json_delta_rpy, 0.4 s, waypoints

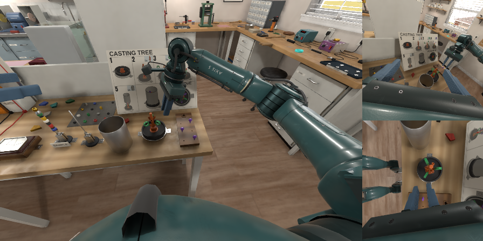R 497 -41 144, -4 30 -95, 99 15 0, 20. L 452 277 313, 70 -65 -29, -68 -73 2, 110. Base. Camera 110 -17 462, 70 -15 -70, -21 -98 0

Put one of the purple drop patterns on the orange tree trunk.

{"right": {"position": {"x": -10.0, "y": -72.1, "z": -61.1}, "rotation": {"roll": 15.6, "pitch": 2.3, "yaw": -12.4}, "grip": 0.22}, "left": {"rotation": {"roll": 0.0, "pitch": 0.0, "yaw": 0.1}}, "base": {"forward": -0.1, "left": 0.0, "turn_left": 0.0}}
